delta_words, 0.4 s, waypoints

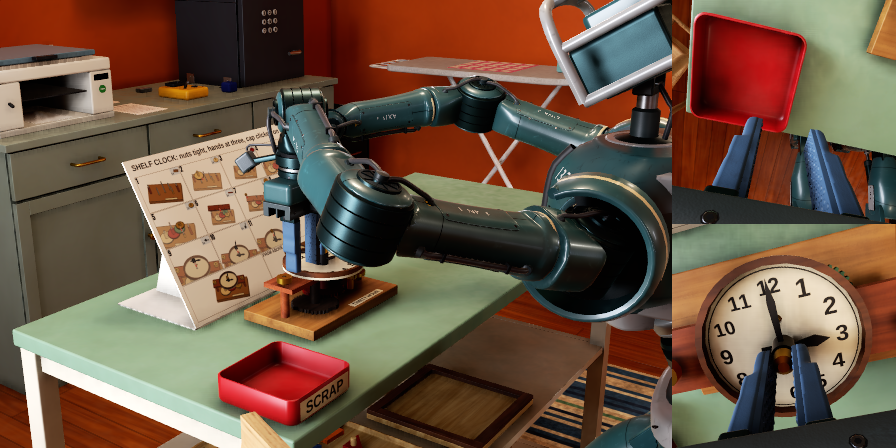R -24 488 1422, 0 100 0, 59 0 81, 14. L -48 416 1154, 0 100 0, 58 0 81, 33. Base. Camera 604, 0 30 95, 100 0 0

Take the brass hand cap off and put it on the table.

R up 8 ccw 1 close 14 L right 0 open 1 B499500500
